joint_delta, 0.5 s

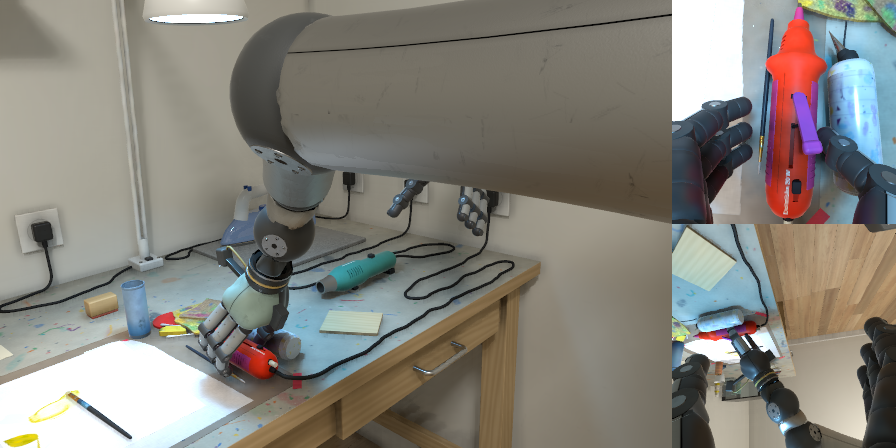R joints 117 44 -127 81 -41 51 -30, 628 -197 211, 0 64 -77, -100 6 6, 126, tips 0 -75 145, 23 74 147, 0 74 147, -23 74 147. L joints 94 3 -124 54 -49 -4 -123, 784 70 37, 51 3 -86, 0 -100 -3, 54, tips 0 37 145, 23 -35 147, 0 -35 147, -23 -35 147. Torso joints 645. Camera 165 460 420, 69 -67 -27, -70 -71 -4

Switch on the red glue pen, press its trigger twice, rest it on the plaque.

L492493496482505505494500t500500500i500500500m500500500r500500500
